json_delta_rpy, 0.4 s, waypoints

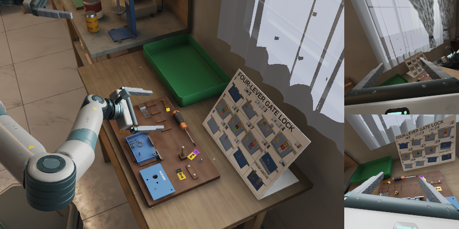R 533 -510 252, 82 -16 -55, -43 -80 -42, 128. L 557 -101 513, 56 -83 -7, -83 -55 -12, 128. Base. Camera -51 -1135 1125, 51 47 -72, 67 -74 0

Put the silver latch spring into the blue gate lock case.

{"right": {"position": {"x": -74.0, "y": -30.1, "z": -96.4}, "rotation": {"roll": -14.7, "pitch": 24.5, "yaw": -1.7}}, "left": {"position": {"x": -0.4, "y": -0.1, "z": -0.2}, "rotation": {"roll": 0.0, "pitch": 0.1, "yaw": 0.0}}, "base": {"forward": -0.1, "left": 0.1, "turn_left": 0.0}}
